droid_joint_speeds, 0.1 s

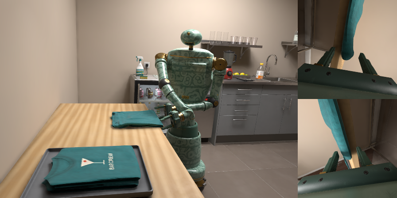R joints 67 -13 -119 45 63 -127 -88, 568 -92 12, 66 -71 -25, -11 24 -97, 52. L joints 11 1 -56 87 9 -6 86, 381 -184 23, 56 -82 -13, 6 -12 99, 70. Torso joints 304. Base. Camera 1944 171 523, -94 -25 -24, -27 96 5

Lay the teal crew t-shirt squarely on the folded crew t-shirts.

[0.03, 0.09, -0.01, 0.06, -0.03, 0.06, -0.02, 0.53, 0.03, -0.12, 0.00, -0.13, -0.02, 0.02, -0.03, 0.36, 0.000, 0.000, 0.000, 0.00]
